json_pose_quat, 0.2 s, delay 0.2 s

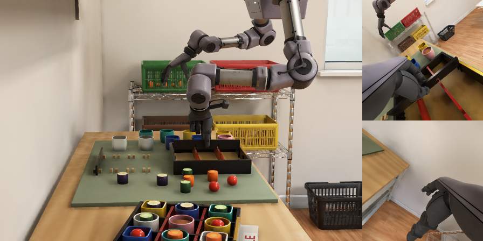R 340 -380 190, 0 0 -100, 100 0 0, 96, tips 15 -12 123, 26 105 124, 5 106 125, -16 106 122, -40 102 103. L 283 292 74, -5 -3 -100, 13 99 -4, 1, tips 18 -38 124, 21 -55 124, 5 -53 125, -11 -40 66, -27 -38 60. Base. Camera 482 1917 478, -7 -98 -20, -100 7 0
{"right": {"position": [0.340, -0.380, 0.190], "rotation": [0.000, 0.707, 0.707, 0.000], "gripper": 0.096, "thumb": [0.015, -0.012, 0.123], "index": [0.026, 0.105, 0.124], "middle": [0.005, 0.106, 0.125], "ring": [-0.016, 0.106, 0.122], "little": [-0.040, 0.102, 0.103]}, "left": {"position": [0.283, 0.292, 0.074], "rotation": [0.025, -0.066, -0.997, 0.019], "gripper": 0.001, "thumb": [0.018, -0.038, 0.124], "index": [0.021, -0.055, 0.124], "middle": [0.005, -0.053, 0.125], "ring": [-0.011, -0.040, 0.066], "little": [-0.027, -0.038, 0.060]}, "base": [0.000, 0.000, 0.000]}

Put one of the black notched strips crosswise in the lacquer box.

{"left": {"position": [0.283, 0.292, 0.070], "rotation": [0.025, -0.066, -0.997, 0.026], "gripper": 0.000, "thumb": [0.018, -0.046, 0.121], "index": [0.021, -0.050, 0.123], "middle": [0.005, -0.050, 0.123]}}
